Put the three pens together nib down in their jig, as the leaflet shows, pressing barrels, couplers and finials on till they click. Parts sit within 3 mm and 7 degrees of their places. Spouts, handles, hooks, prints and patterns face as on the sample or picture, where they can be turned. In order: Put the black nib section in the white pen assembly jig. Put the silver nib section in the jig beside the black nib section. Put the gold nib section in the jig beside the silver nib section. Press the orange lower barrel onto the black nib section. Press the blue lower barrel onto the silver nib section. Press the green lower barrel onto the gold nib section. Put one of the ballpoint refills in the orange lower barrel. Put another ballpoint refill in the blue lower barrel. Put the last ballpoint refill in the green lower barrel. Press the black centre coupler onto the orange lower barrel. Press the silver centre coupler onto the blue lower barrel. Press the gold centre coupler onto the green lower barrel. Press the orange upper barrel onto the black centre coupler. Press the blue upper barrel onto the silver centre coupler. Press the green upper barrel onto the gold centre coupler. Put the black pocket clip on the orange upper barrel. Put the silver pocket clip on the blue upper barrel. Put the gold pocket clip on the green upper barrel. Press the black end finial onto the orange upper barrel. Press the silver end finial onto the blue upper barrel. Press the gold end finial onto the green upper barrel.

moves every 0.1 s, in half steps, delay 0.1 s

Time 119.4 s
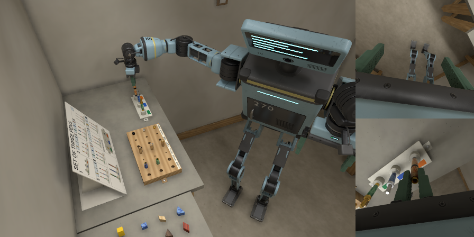C543 R434720558500600500501500600014e508667571 L600651359500600500415500553110e668631364

hold
hold
R499512502
R498502499501500498513
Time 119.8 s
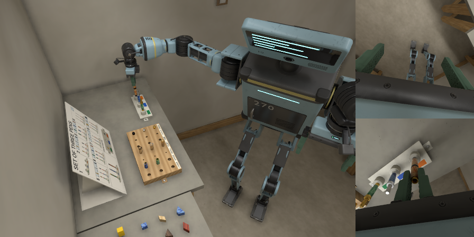C543 R434720558500600499501501600014e508667571 L600651359500600500415500553110e668631364

R498500499
hold
hold
R502496501
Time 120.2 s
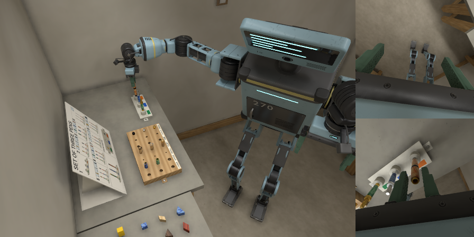C543 R433720558501600500501500600027e508667571 L599651359500600500415500553110e668631364

R500488500
R500480500
R500468500
R501462496
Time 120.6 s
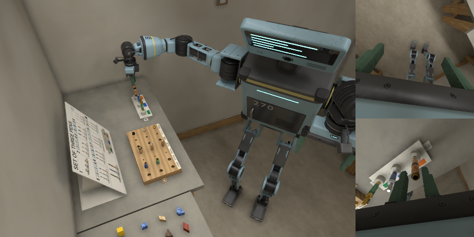C543 R433717558501600500501500600027e508666571 L599651359500600500415500553110e668631364

R504472474
R509486446
R515498421e494506494
R521508404e489510490
